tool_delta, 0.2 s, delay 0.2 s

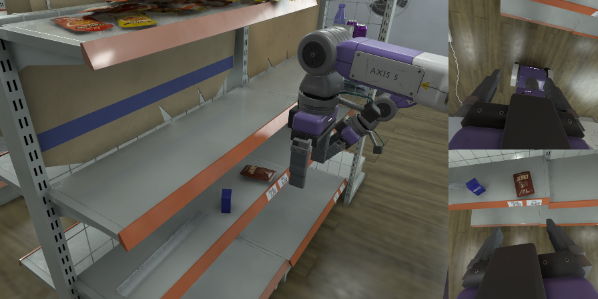R 325 554 973, -56 78 27, 44 1 90, 94. L 164 363 572, 0 100 0, 56 0 83, 94. Camera 730, 0 49 87, 100 -1 0

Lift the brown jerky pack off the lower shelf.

R510524594502524496500 L500500500
